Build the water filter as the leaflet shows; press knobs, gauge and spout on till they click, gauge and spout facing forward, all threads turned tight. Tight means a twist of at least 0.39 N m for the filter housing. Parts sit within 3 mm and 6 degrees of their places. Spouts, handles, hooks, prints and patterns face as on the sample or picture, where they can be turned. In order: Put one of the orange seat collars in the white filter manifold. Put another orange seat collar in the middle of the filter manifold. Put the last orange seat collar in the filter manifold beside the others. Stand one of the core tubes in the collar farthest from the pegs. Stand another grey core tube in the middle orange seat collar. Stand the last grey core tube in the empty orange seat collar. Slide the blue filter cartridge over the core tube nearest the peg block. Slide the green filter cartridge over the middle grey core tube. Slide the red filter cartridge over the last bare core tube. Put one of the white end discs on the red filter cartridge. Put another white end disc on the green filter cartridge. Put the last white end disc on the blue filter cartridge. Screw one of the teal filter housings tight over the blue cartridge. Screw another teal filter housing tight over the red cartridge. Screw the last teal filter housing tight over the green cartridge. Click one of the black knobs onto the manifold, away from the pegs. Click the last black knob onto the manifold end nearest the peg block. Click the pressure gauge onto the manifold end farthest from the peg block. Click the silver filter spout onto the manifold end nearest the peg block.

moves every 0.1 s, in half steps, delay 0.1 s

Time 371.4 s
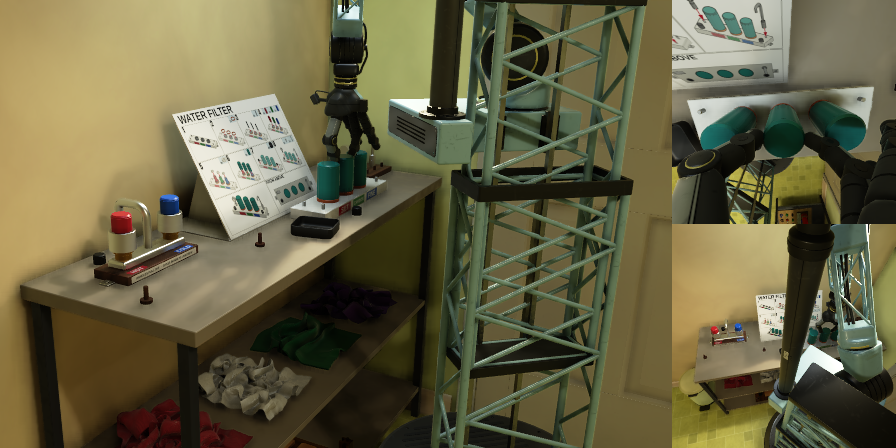C518 R510604727501600503563497578051t500462675i530622659m500536678r470619662e517435665

R500502498500594500500e455534455
R500502498498594500500
R500502498500594500500
R500502498500592500500
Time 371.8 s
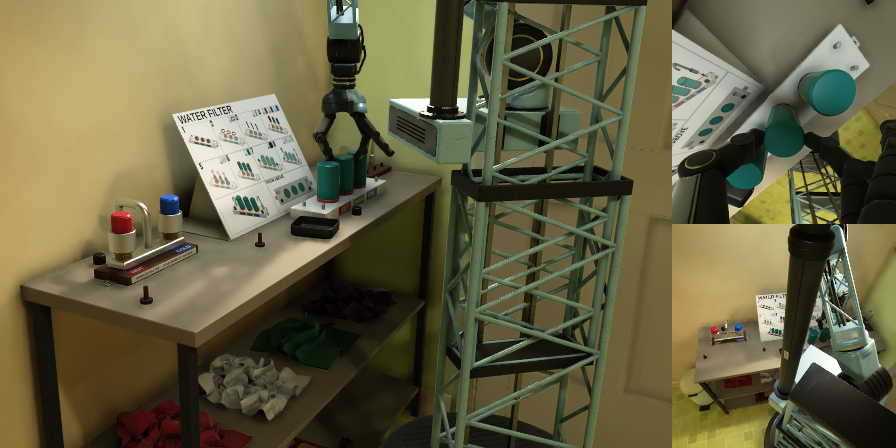C518 R510604727503600502598497517051t500462675i530622659m500536678r470619662e508442656

R500502498500592500500e464538466
R500502498498592500500
R500502498498592500500
R500502498500590500500e474534477
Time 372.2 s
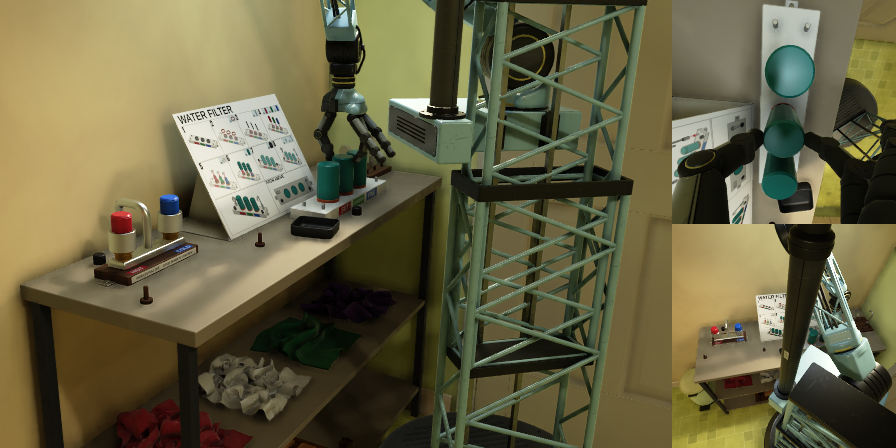C518 R510604727503600500587497450051t500462675i530622659m500536678r470619662e501449649

R500502498500590500500
R500502498500590500500e476532479
R500502498500584500500
R500502498500568500500
